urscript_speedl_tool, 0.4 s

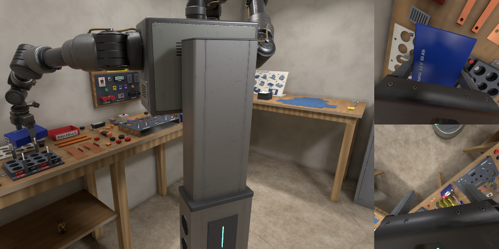R 145 -12 1345, 0 100 0, -94 0 -35, 110. L -787 382 1037, -10 98 15, 88 15 -45, 95. Base. Camera 1321, 0 30 95, 100 0 0

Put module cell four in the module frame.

speedl(in_tool([0.000, 0.000, 0.000, 0.00, 0.00, 0.00]), a=5) # right
rq_move(0) # right
speedl(in_tool([0.149, 0.122, -0.141, -0.08, -0.09, -0.23]), a=5) # left
rq_move(58) # left
set_base([0.000, 0.000, 0.000])
